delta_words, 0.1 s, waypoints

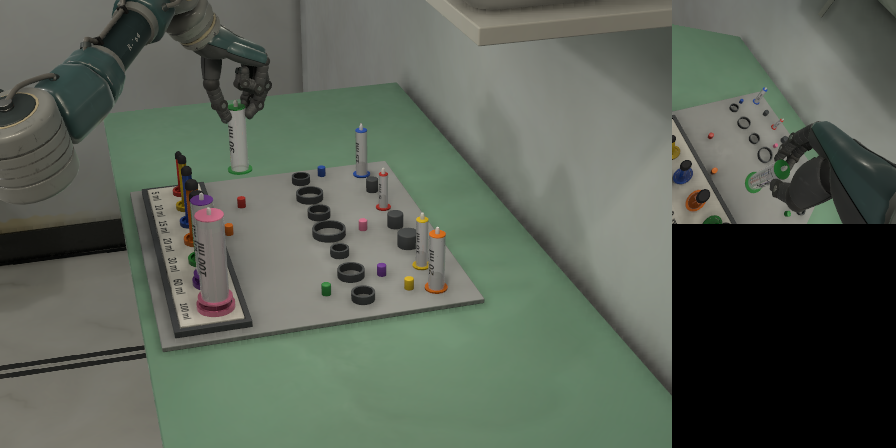R -149 571 1450, 1 100 1, 78 -2 63, 18, tips 15 30 124, 24 64 125, 6 61 125, -10 43 56, -22 41 51. Camera 805, -1 46 89, 100 2 0

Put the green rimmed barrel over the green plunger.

R left 28 down 1 near 34 tipleft 1 close 14t502514496i499492498m500494498r500500500l501499501
